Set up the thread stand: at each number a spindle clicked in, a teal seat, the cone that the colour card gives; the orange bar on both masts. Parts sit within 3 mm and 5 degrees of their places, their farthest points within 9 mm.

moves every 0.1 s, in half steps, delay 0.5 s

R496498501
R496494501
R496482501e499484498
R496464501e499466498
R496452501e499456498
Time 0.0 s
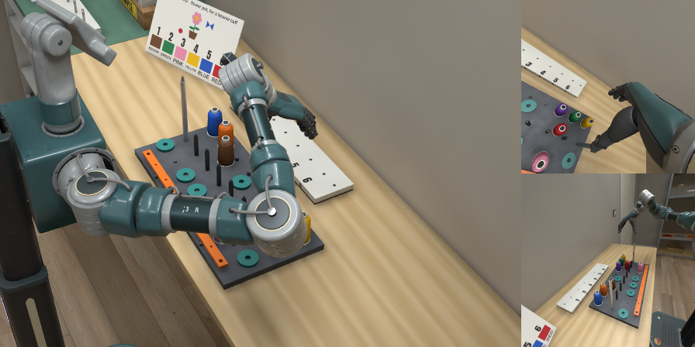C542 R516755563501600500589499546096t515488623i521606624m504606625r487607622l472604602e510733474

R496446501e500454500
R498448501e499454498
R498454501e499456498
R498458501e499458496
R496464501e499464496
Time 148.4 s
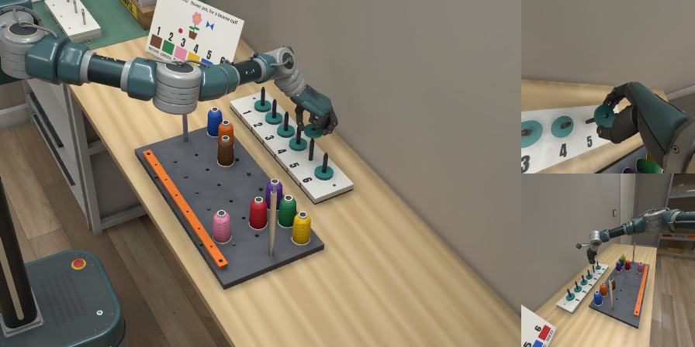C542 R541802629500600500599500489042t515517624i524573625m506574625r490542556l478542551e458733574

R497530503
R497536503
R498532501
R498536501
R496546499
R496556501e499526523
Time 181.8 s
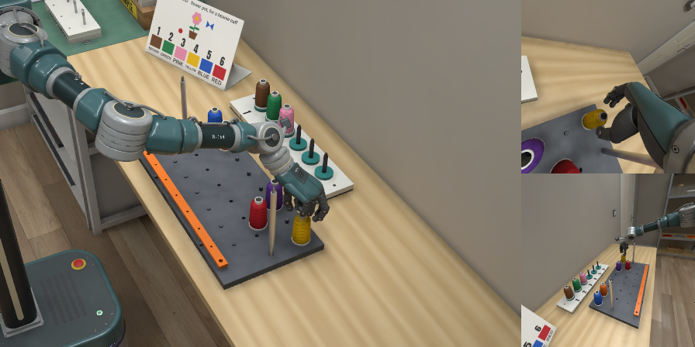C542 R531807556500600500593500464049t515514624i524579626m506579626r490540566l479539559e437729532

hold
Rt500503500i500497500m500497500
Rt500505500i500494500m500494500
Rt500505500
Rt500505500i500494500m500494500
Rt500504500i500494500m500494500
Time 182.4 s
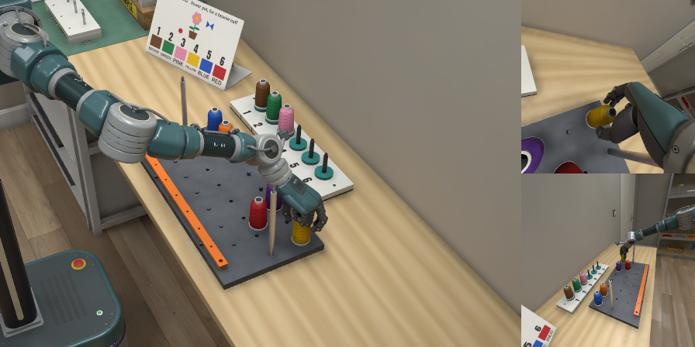C542 R531814556500600500593500464049t515514624i524579626m506579626r490540566l479539559e438732534

Rt500504500i500494500m500494500
Rt500502499i499498499m500499499
Rt500507499i499498499m500498499r500500499l500500499
Rt501512498i499496499m500496498r500500497l501500497
Rt501513498i499495499
R496496501t501513498i499493499m500494498r500500497
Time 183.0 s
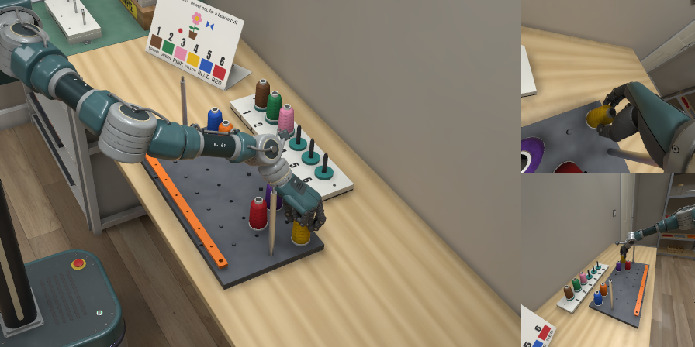C542 R531814556500600500593500464037t515520625i524571626m506571626r490540566l479539559e438732534

R496484501m500493498r500500497l501501498
R497468505l500500498
R499452523500496500500r500500497l500500498
R498442549500490500500r500500497l500500498
R499446573500484500500
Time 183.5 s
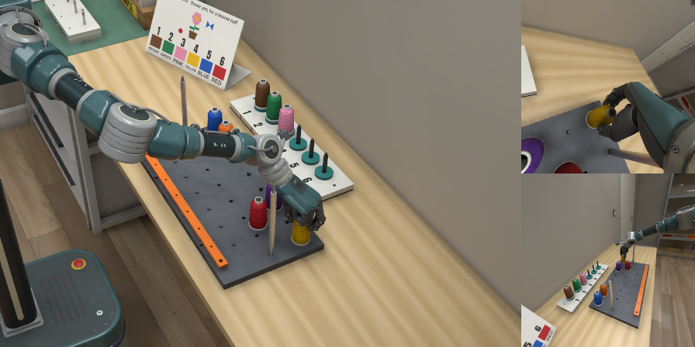C542 R531814556500600500593500464035t515521624i524571626m506571625r490540563l479539556e438732534

R498456592500480500500e518488520
R498466601500476500500r500501498l500501498e527490529
R499470602500472500500e523494529
R497474603500470500500e527500534
R497478603500470500500r499501499l500501499e528498538
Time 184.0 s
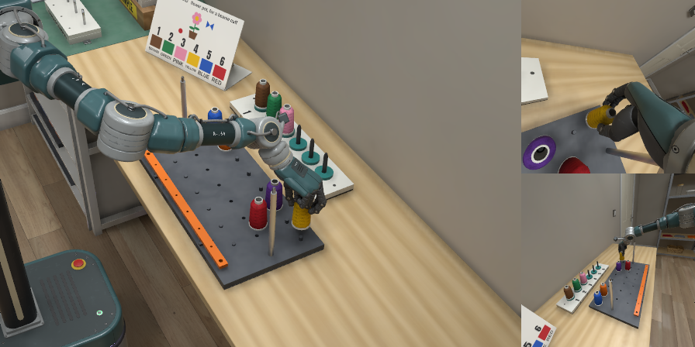C542 R531804563500600500595500468034t515521625i524570626m507570625r490540559l479540553e437729533

R497478603500470500500e529498541
R497480603502470499500e527498542
R498480605502468499500m499494498r500502499e529498548
R500482604500470500500e531498555
R500482604499472498500e530500558
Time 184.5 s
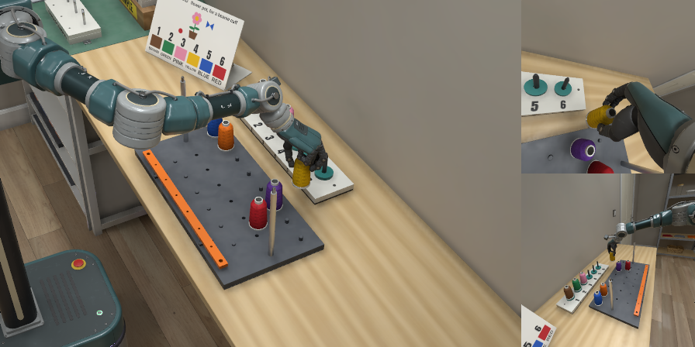C542 R532796590500600500600500493034t515521625i524570626m507570625r491541557l479541551e443727539

R497486603499472498500e529502562
R497488601502474499500e528502567
R497494597502478499500
R497504574500486500500
R498510549500492500500
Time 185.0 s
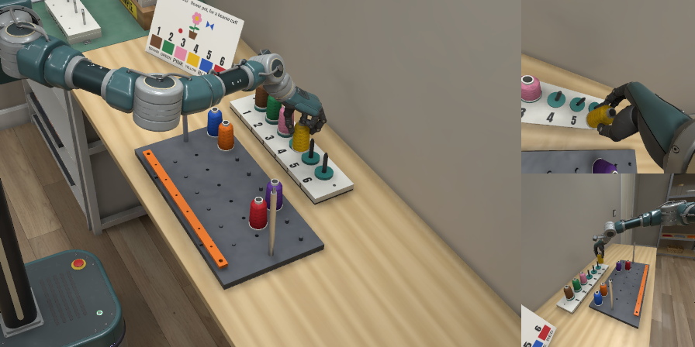C542 R532791618500600500598500521034t515521625i524570626m506570625r490543556l478542551e451726552

R499508523
hold
R496498499
hold
hold
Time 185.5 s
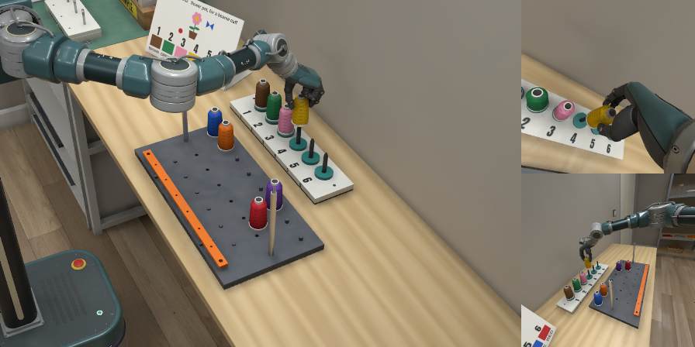C542 R532791642500600499592501539034t515521625i524570626m506570625r490543556l478541550e457727568

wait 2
R496512499
R496528499
R496536499
R496538501
R496548501
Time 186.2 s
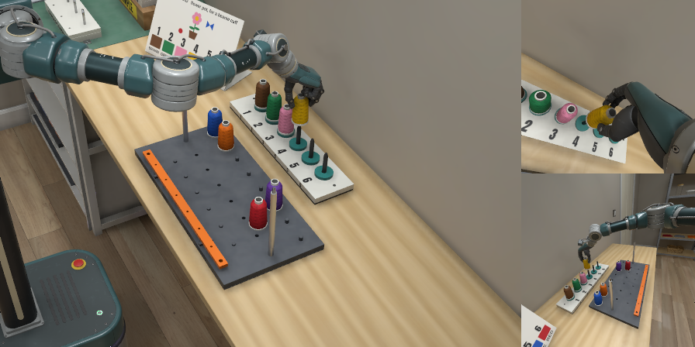C542 R533791644500600500592500540034t515521625i524570626m506570625r490543556l478541550e458728570

R496560499
R496554501t500512498e500522515
R496538501
R498516501
hold
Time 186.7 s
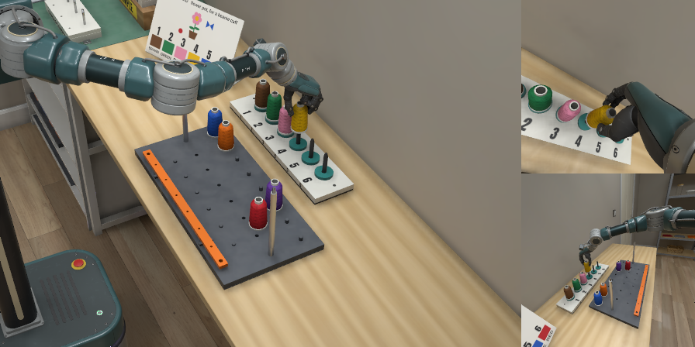C542 R533799643500600500592500540034t515521625i524570626m506570625r490543556l478541550e458731571

hold
hold
hold
Rt500506499i500497499m500497499
R496498501t501500500i500499500m500499500
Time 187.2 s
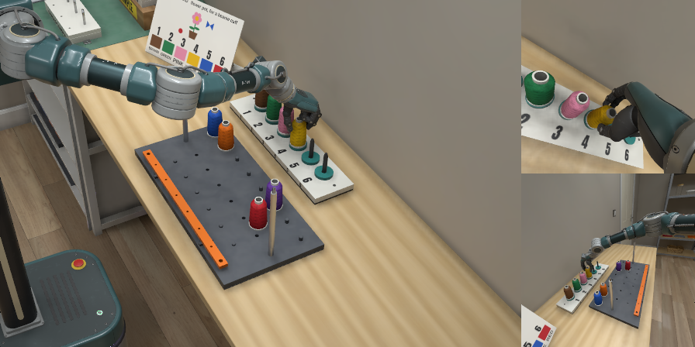C542 R533811644500600500592500540034t514521625i524570626m506570625r490543556l478541550e458736574

R496496501t500499500i500501500m500501500
R496492501t500499500i500502500m500502500
R496474501t500498500i500503500m500503500
R492454502500498500500t500497500i500503500m500503500
R469442507500488500500t500495500i500507500m500507500r500498504l500499503
R441444511500476500500t500497500
R425460516500468500500r500498507l501498506
R422480517500466500500r500500504l500499503e489488464
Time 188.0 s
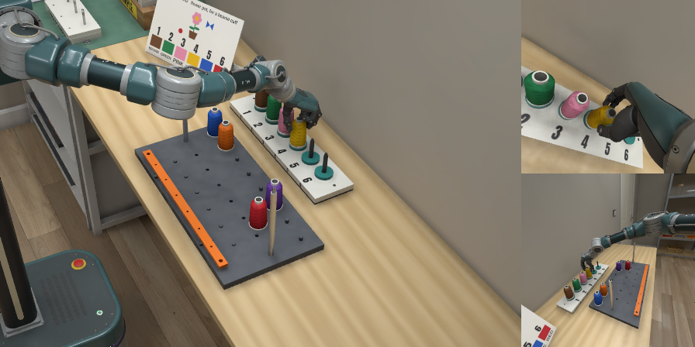C542 R533810643500600500592500540038t515519625i524572626m506572625r490543556l478541550e458736574

R426492518500464500500r500500504e492488473
R430496517501464502500r500500502l500500502
R432498516501464502500r500500502
R432498516500464500500m501500500r500500502
R431500514500464500500l501500502
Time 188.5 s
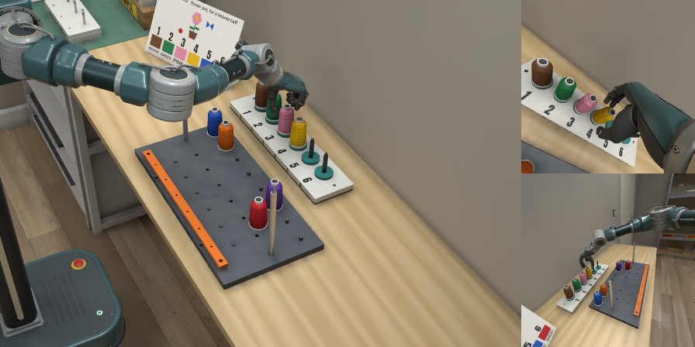C542 R520798646500600500583500556049t514515625i524579626m506579626r490541561l479540555e456731565

R432502516501464502500r500499501
R432504516501464502500r500499501
R428506517501464502500
R424510516500466500500
R422514517500468500500
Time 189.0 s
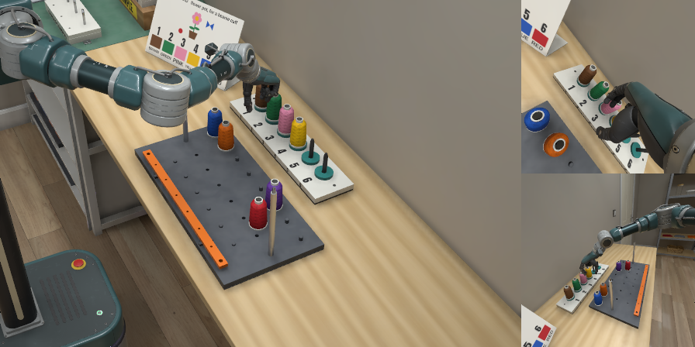C542 R502797651501600500559500580050t514514625i524579626m506579626r490541565l478539558e454729559

R433520514501474502500e501504502
R453524510501482502500
R475516507
hold
hold
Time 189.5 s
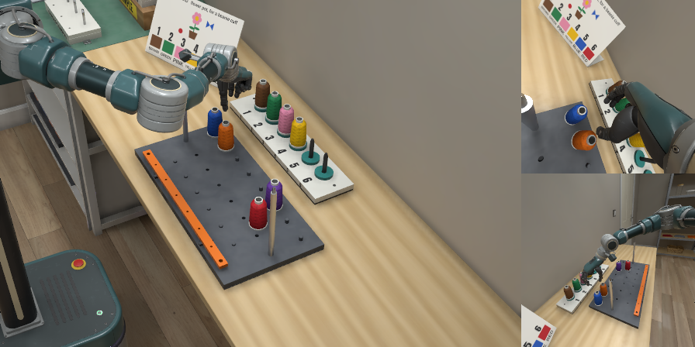C542 R484799655501600500530500595050t515514625i524579626m507579625r490540566l479539559e453730556

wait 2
R497520503
R497542505
R495552504
R496546501
R496528501
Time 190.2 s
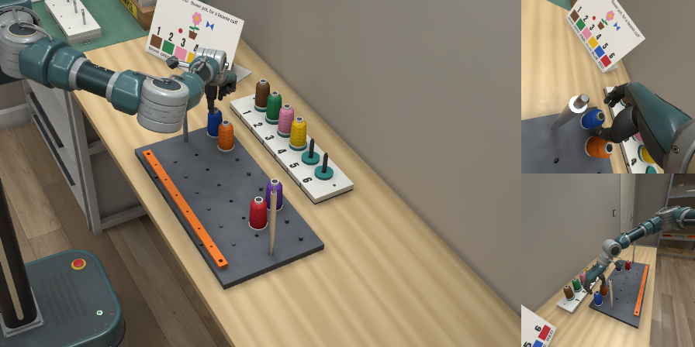C542 R476803657500600500519500598050t515514625i524579626m507579625r490540566l479539559e453732557

R496508501
hold
hold
hold
Rt500505500i500495500m500495500
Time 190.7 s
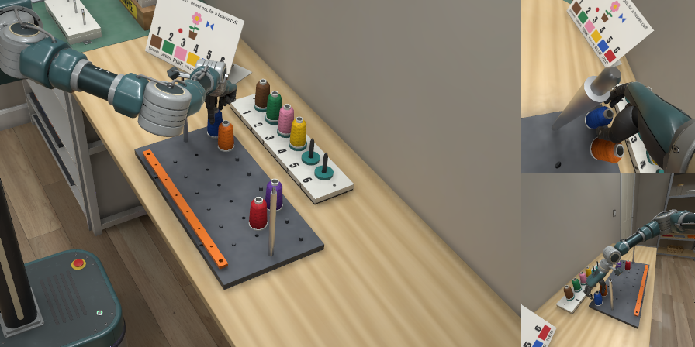C542 R476813657500600500520500598050t515514625i524579626m507579625r490540566l479539559e453736559

hold
Rt500505500i500494500m500495500
Rt500505500i500494500m500495500
Rt500505500i500494500m500495500
Rt500505500i500494500m500494500
Rt501503499i500498499m500499499
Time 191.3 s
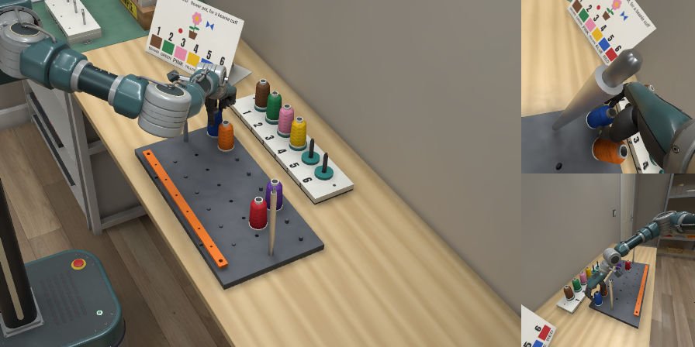C542 R475814657500600500520500598045t515516625i524577626m507577626r490540566l479539559e453737559

Rt501508499i499497499m499497499r500500498l500500499
Rt501513497i499495498m499496498r500500497l500500497
Rm500495498
R498492501t501513497i499493498m500494498r500500497
R498478501i499493499r500500497l501501498
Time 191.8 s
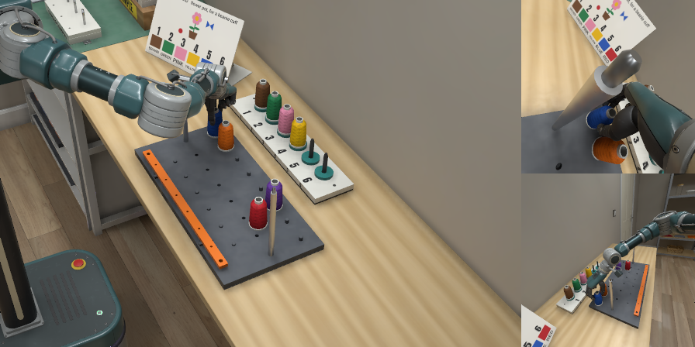C542 R475814657500600500520500598035t515520625i524570626m507571626r490540566l479539559e453737559

R498456501l501501498
R496434501r500500497l501501498
R510418497500506500500l500500498e497464484
R530414487500514500500r500500497l500500498e498458486
R550422479500520500500
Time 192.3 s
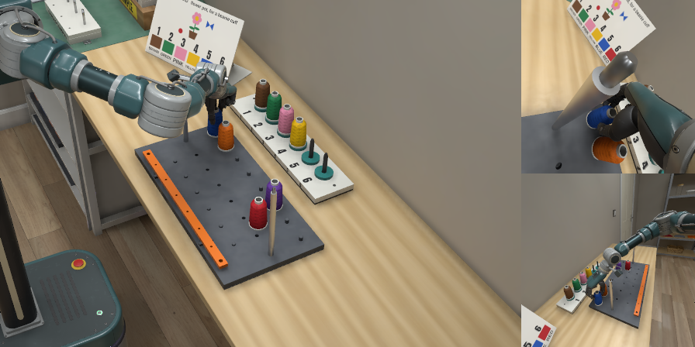C542 R476813657500600500520500598034t515522624i524570625m506571625r490540562l479539556e453737559

R567440472498526501500r500501498l500501498
R576456469498532501500
R576468469499534498500
R574476468499534498500t500512498r499501499l500501499
R570482469499534498500
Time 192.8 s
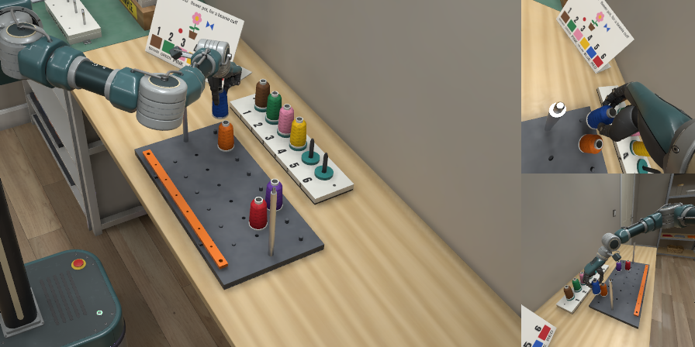C542 R480794655500600500526500597034t515522624i524570626m506571625r491540559l479540553e452729555

R569484471499534498500
R569488471500534500500r500502499
R569490471500534500500e508492514
R571492471499532498500e510492518
R573494470499532498500e511496522
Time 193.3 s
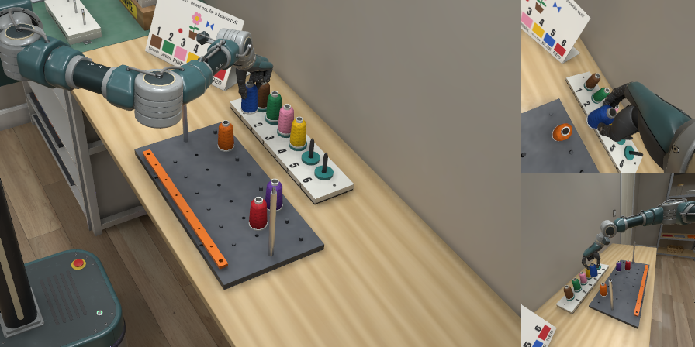C542 R501784646500600500554500584034t514522624i524570626m506571625r490541557l478542551e451725553

R576500467499534498500
R578508467499532498500
R578522467498530499500
R561534474498522499500
R533540486499514498500
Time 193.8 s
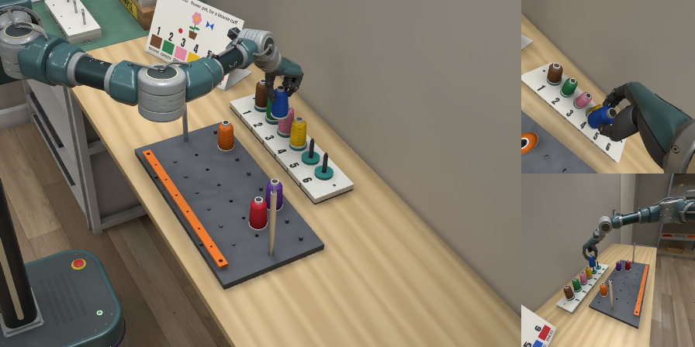C542 R520782638500600500577500564034t514522624i524570626m506571625r490543556l478542551e453723555

R511530495
R499512498499502498500
hold
R496498501t502512498
hold
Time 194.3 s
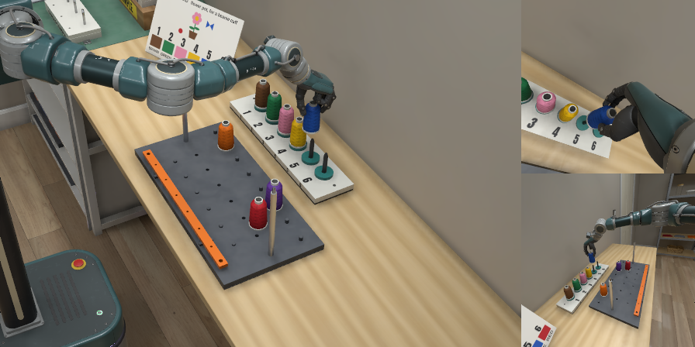C542 R540788629499600500591501542034t514522624i524570626m506571625r490543556l478542551e456726564

hold
hold
hold
R496498501
hold
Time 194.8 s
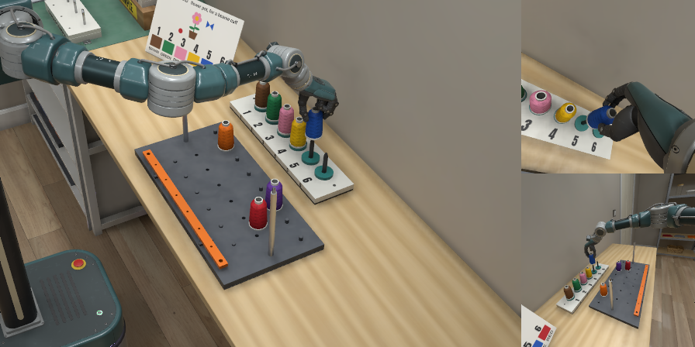C542 R541791629500600500591500540034t514522624i524570626m506571625r490543556l478542551e456728565

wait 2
R493514504
R491528505502500499500
R493536504
R496536501e503516512
R496550501e503518516
R496558501
R496554501
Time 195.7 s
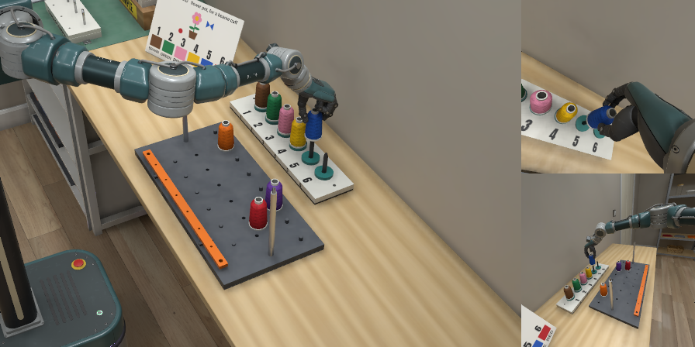C542 R540793629500600500591500541034t514522624i524570626m506571625r490543556l478542551e456728566

R496540499
R496518501
R496504501
hold
hold
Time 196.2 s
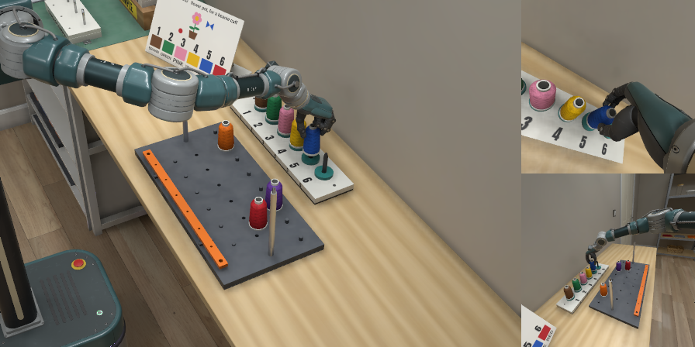C542 R540807630500600500591500541034t514522624i524570626m506571625r490543556l478542551e457733568

hold
R496498501t501506499i500496499m500497499
Rt500501500i500500501m500499500
R496496501t500499500i500501500m500501500
R496492501t500499500i500502500m500502500
R496476501t500498500i500502500m500503500
R493456496t500497500i500503500m500503500
R479444473t500494500i500507500m500506500r500498504l500498503
R467442445t501496500m500504500
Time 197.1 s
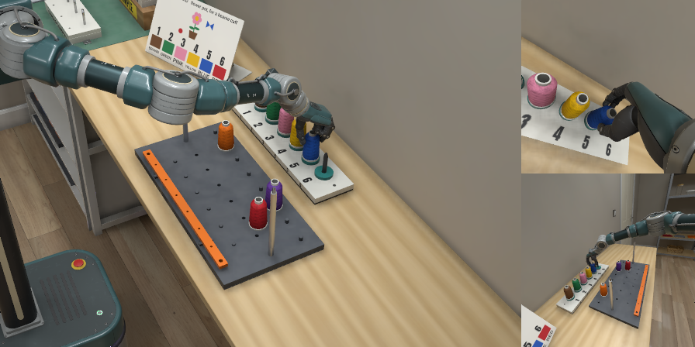C542 R540810630500600500591500540035t514521625i524570626m506571625r490543556l478542551e457736569

R454458422m500503500r500498507l501498506e468472413
R446478410l500500504e459478410
R443490406l500500502
R444494408r500500502l500500502
R444500408r500500502
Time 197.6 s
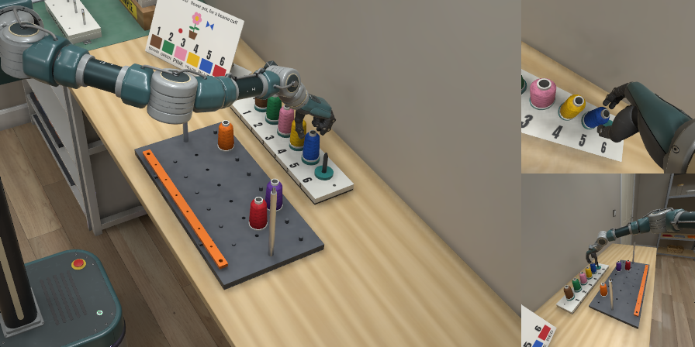C542 R539803628500600500591499541043t514517625i524575626m506576625r490543556l478542551e456732564

R444502408r500500502
R444504408r500500502l500500501
R446506408
R446510410
R450516417l501500501
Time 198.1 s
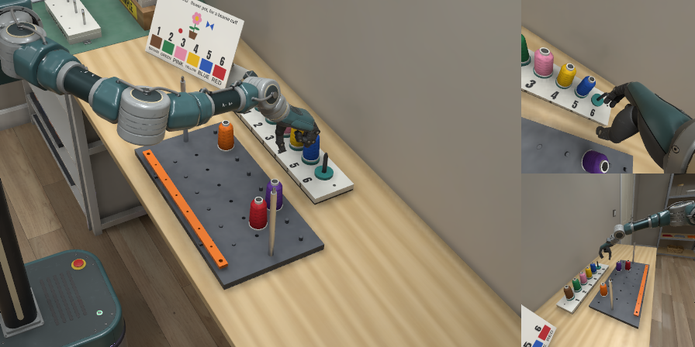C542 R526797604501600500591499540049t515515625i524579626m506579625r490541563l478540557e443727540

R460520437
R474522460l501499501
R487514483
R494506495
R496500501
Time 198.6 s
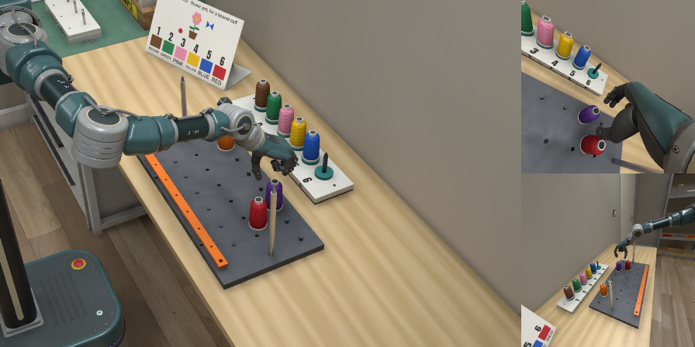C542 R512798578501600500591499541049t515515625i524579626m506579625r490540566l478540559e425726522

hold
hold
hold
R496520501
R496542501
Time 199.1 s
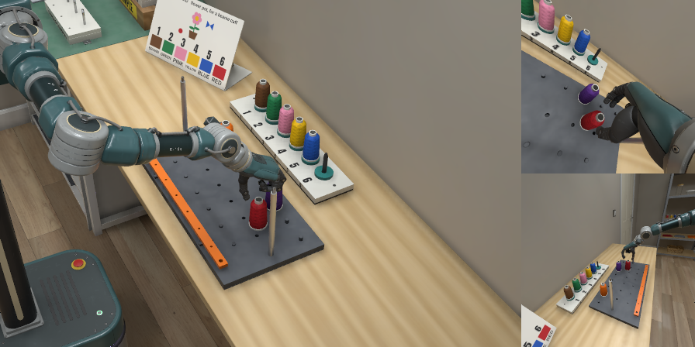C542 R506803568501600500591499541049t515515625i524579626m506579625r490540566l479539560e418725517

R496552501
R496548501
R494528502
R496508501
R496498501500500500500
hold
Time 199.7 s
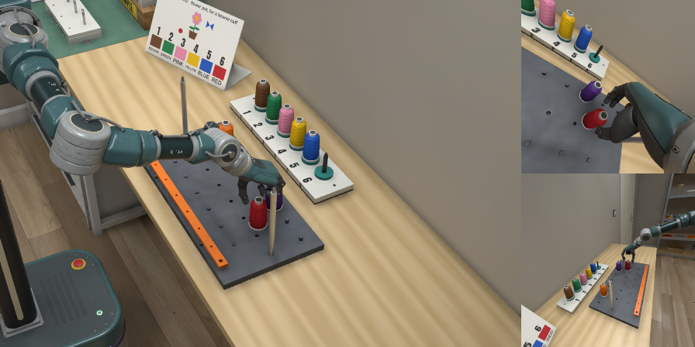C542 R506807568500600500591500541049t515515625i524579626m506579625r490540566l479539560e419726518

hold
hold
Rt500505500i500494500m500495500
hold
Rt500505500i500494500m500495500
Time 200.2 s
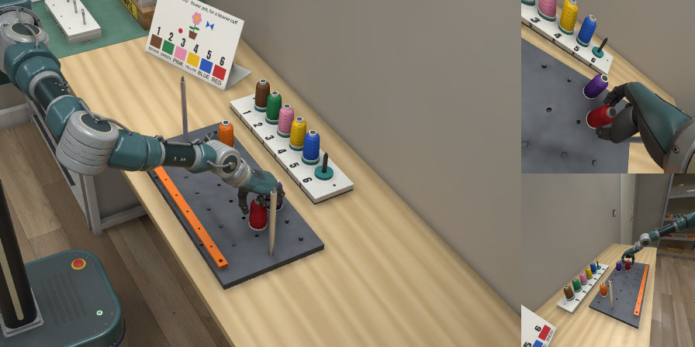C542 R506814568500600500591500541049t515515625i524579626m506579625r490540566l479539560e421727519

Rt500505500i500493500m500495500
Rt500505500i500493500m500495500
Rt500500499i500498500m500495500
Rt500503499i499496499m500499499
Rt501509499i499495499m500498499r500500498l500500499
Rt501514498i499493499m500497499r500500497l500500497
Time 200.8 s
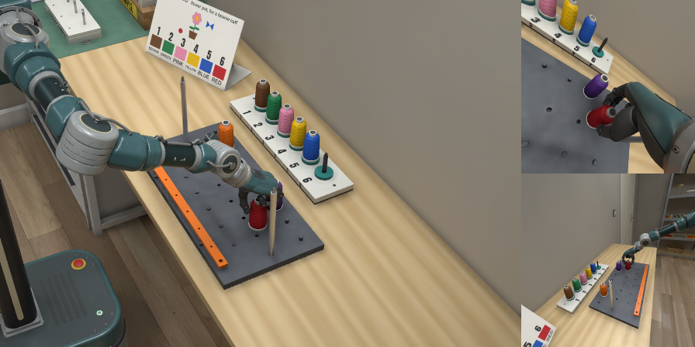C542 R506814568500600500591500541039t515519625i524573626m506574625r490540566l479539560e421727519

Rt501514498m500496499l501500497
R497490503t501514497i499491498m500494498r500500497
R499476502r500500497l501501497
R499452502
R496428501r500500497l500500498
R500410508r500500497l500500498
